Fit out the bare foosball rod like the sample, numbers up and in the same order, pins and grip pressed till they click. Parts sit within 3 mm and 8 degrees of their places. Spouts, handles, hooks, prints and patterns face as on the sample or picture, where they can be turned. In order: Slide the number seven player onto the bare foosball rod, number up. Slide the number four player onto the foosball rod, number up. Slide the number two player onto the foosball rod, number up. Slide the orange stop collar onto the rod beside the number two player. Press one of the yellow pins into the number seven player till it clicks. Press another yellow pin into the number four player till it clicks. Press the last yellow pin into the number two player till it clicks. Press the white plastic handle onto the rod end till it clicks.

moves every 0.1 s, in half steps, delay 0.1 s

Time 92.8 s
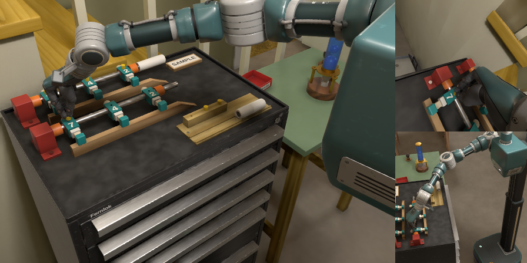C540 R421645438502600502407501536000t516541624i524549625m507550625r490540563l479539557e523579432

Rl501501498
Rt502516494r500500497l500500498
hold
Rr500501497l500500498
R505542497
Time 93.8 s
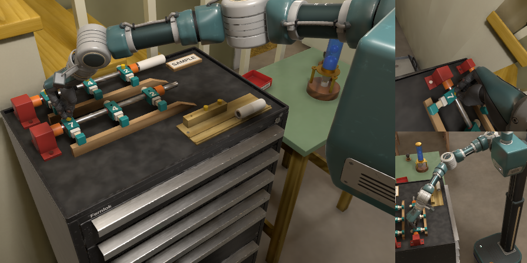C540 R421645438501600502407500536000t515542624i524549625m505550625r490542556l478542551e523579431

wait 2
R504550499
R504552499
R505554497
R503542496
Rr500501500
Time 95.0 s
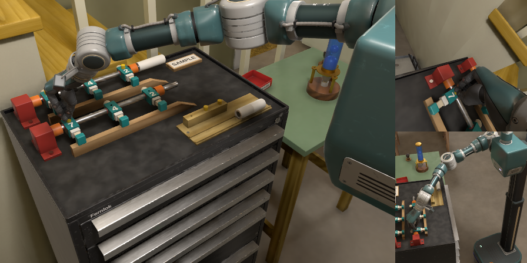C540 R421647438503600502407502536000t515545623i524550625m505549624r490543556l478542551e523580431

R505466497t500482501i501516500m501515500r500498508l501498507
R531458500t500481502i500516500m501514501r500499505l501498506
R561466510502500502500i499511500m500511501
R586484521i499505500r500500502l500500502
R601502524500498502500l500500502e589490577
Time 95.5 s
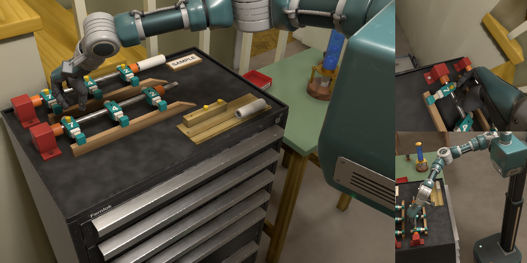C540 R428639440502600503407501537026t515526625i524567625m506566625r490541563l479539558e530575440

R607512525r500500502
R608510523500500502500r500500502
R606510523
R606512523500500502500
R606512523e599496534
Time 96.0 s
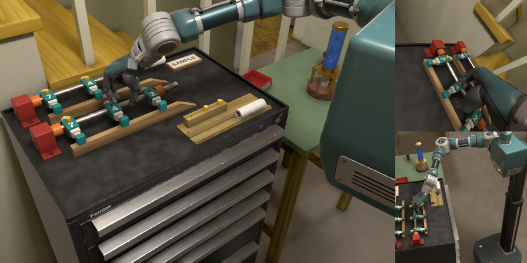C540 R457642448499600503407499536029t515525625i524568625m506569625r490541566l479539560e556574459

R605510525500500502500e600490528
R605510525
R606512523
R606510523500500502500
R603510525
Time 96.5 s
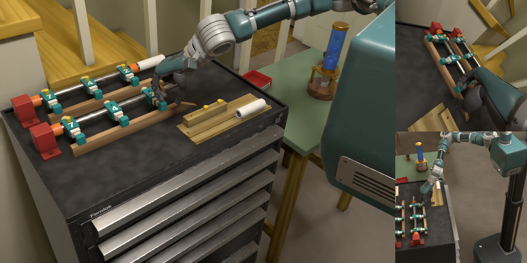C540 R486645455497600502407497536029t515525625i524568625m506569625r490541566l479539560e585573466

R595508523500498502500
R584510519
R555516511500500500500
R528520503
R508514500
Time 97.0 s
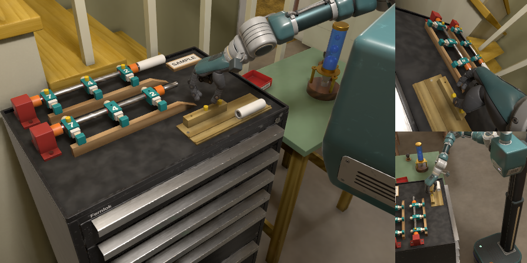C540 R507648461495600502407495536029t515525625i524568625m506569625r490541566l479539560e608571464

R502504498500500500500
hold
hold
R501510496t500506500i500495500m500495500e496498501
R498522498
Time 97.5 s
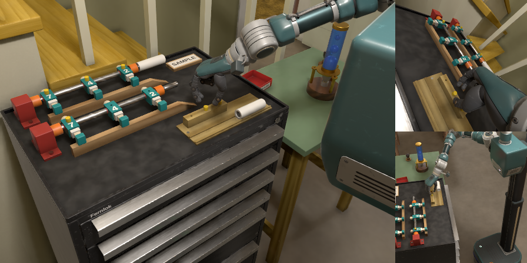C540 R508650461496600502407495536027t515526625i524567625m506568625r490541566l479539560e609571464

R498524498t500506500i500495500m500495500
R501522496t500505500i500495500m500495500
R501512496t500505500i500495500m500495500
Rt500505500i500495500m500495500
Rt500505500i500495500m500495500
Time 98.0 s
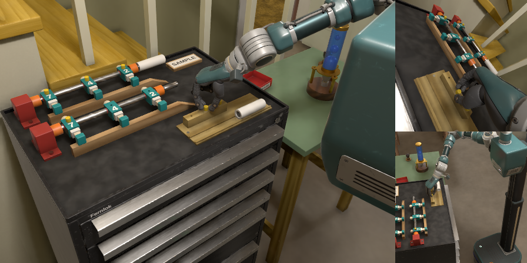C540 R508655461495600502407495536009t515535625i524559626m506559625r490541566l479539560e608573464

Rt500505500i500495500m500495500
Rt500501500i500494500m500495500
R500500498t500505498i499498499m500499499
Rt500510496i498497498m500497497r500500498l500500498
Rt501515494i498496497m500495496r500500497
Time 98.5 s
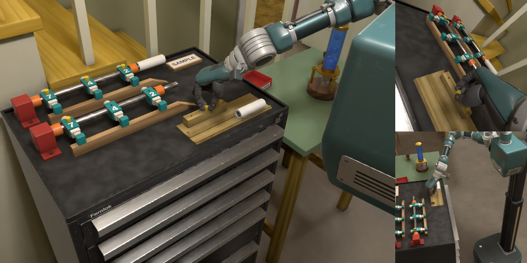C540 R508655461496600502407495536005t515537625i524556626m506557625r490541566l479539560e608573464

Rt501514495i499494497l501500497
Rt501512496r500500497
Rr500500497l501501497
Rr500500497
Ri498494498r500500497l500500498
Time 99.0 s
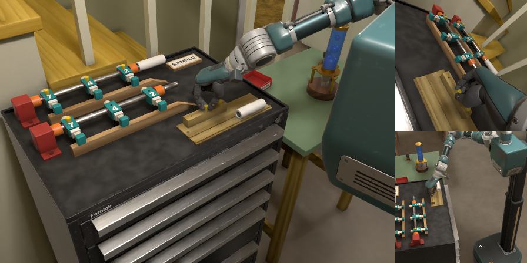C540 R508655461496600502407495536003t515538624i524556625m506557625r490541561l479540556e608573464

Rr500500497l500500498
hold
R498498498r500501497l500501498
hold
hold
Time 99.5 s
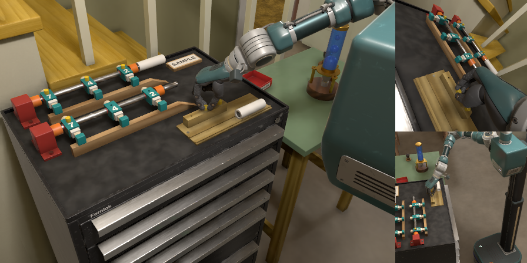C540 R507655461496600502407495536003t515538624i524556625m506557625r491541557l479541552e607573464

Rr499501499l500501499
hold
R501492496
R501478496
R493460496
R479444494
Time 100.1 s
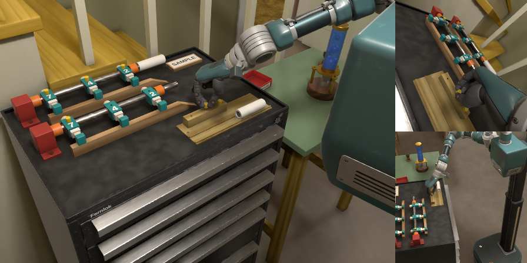C540 R507650461496600502407495536003t515538624i524556625m506557625r490542556l478542551e608572464

R451448492
R418468490502500502500
R396486488e408506510
R390492488e399506505
R393490487502500502500e396504498
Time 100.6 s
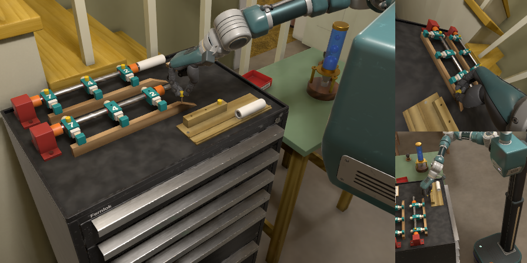C540 R488643460495600502407494536003t515538624i524556625m506557625r490542556l478542551e595571466

R396490488
R396490488
R394488487504500503500
R398490488
R406492490
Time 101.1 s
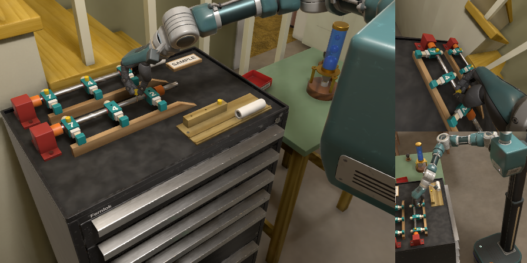C540 R459640457494600504407493536003t515538624i524556625m506557625r490542556l478542551e567573463

R426496492502500502500
R455502491
R481506494
hold
R500500498
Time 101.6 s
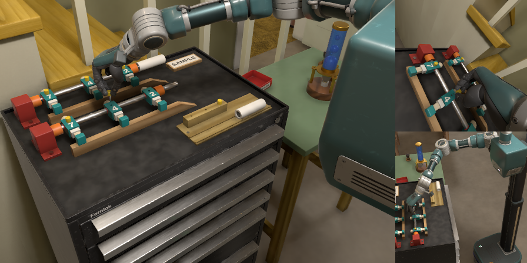C540 R444641456493600504407492536003t515538624i524556625m506557625r490542556l478542551e552575456

hold
hold
R501504496
R501510496502500502500
R501514496e496504497
R501512496
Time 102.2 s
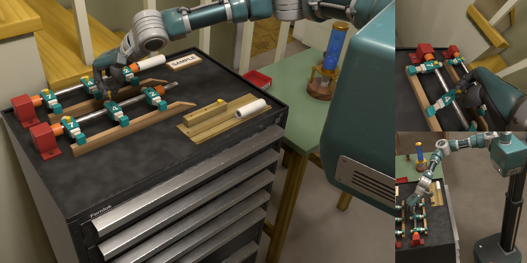C540 R444642456492600505407491536003t515538624i524556625m506557625r490542556l478542551e551575456

hold
hold
hold
R501506496
R503514496
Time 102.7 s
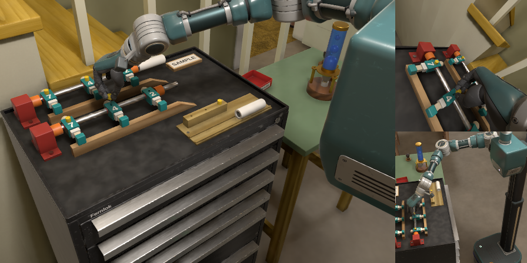C540 R444644456492600505407490536003t515538624i524556625m506557625r490542556l478542551e551576456

R503518496
R503520496
R503522496
R503520496
R503514496500502498500
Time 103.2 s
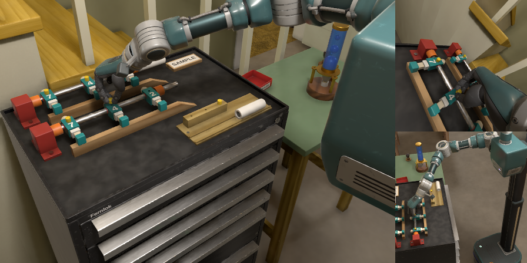C540 R444647456491599505407490536003t515538624i524556625m506556625r490542556l478542551e551578455

hold
hold
hold
R500506498t501506498i499497499m500497499
R498500498t500501500i500499500m500499500
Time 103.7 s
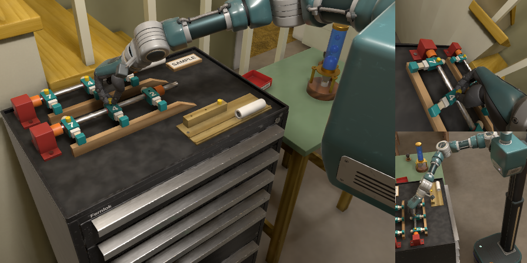C540 R444647456491600505407490536003t515538624i524556625m506557624r490542556l478542551e551578455

R498496498t500499500i500501500m500501500
R501492496t500499500i500502500m500502500
R503484496t500498500i500503500m500503500
R502476498
R502482498m500501500
